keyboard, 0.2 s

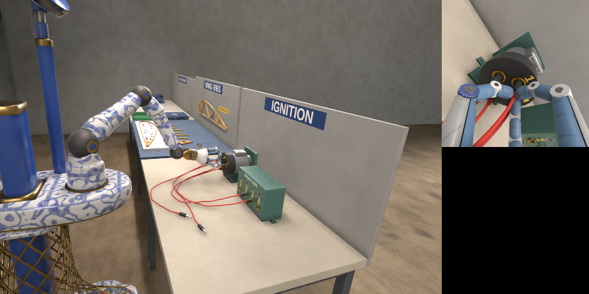R 31 503 1360, 91 24 35, 42 -49 -76, 7, tips 0 -12 131, 9 5 130, -11 6 131. Base. Camera 625, 2 30 95, 100 -7 0

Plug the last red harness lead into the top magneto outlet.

> a6 s3 z24 thumb 0 -5 1 index 6 3 1 middle -4 3 1
